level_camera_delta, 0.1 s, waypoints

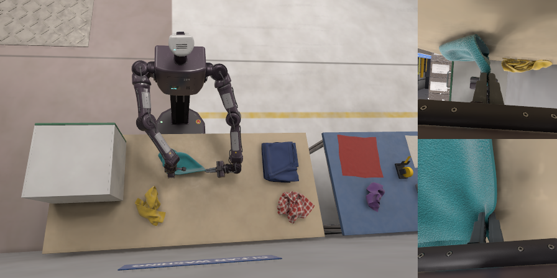R -74 1833 379, 0 100 0, 4 0 -100, 5. L 179 1783 388, -93 37 -4, 5 0 -100, 2. Base. Camera 2686, 10 94 33, 99 -10 0

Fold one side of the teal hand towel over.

R500500500500500500511 L500500499500500498498 B500499500
